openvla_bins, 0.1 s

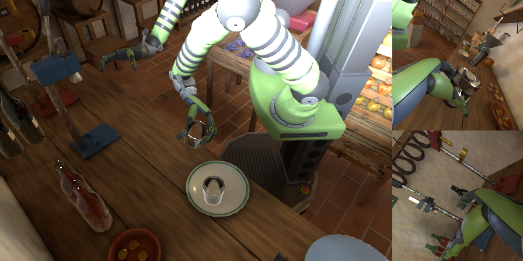R -305 -249 1013, -3 71 -70, -100 -3 2, 113, tips 15 -23 143, 23 105 144, 6 105 144. L -16 26 874, -27 94 -20, -96 -25 13, 67, tips 15 0 146, 23 -83 144, 6 -81 144. Camera 810, -1 -67 -74

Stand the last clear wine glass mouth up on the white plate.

128 128 128 128 128 128 244 128 128 128 128 128 128 128 128 128 139 137 128 120 130 118 113 128 128 128 128 128 128 128 128 128
